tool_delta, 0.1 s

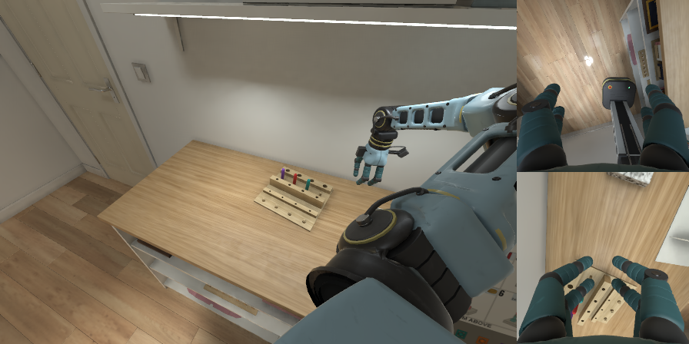R 362 468 501, 0 100 0, -12 0 -99, 25, tips 19 -21 131, 19 20 131, -19 21 131, -19 -21 131. L -477 294 81, 0 100 0, 70 0 72, 112, tips 19 66 131, 19 -66 131, -19 -66 131, -19 66 131. Base. Head -46 41. Camera 635, 0 66 75, 100 0 0

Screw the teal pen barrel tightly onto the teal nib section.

R464495510500499437499i500500500m500500500r500500500 L500500500 B500500500 E500500
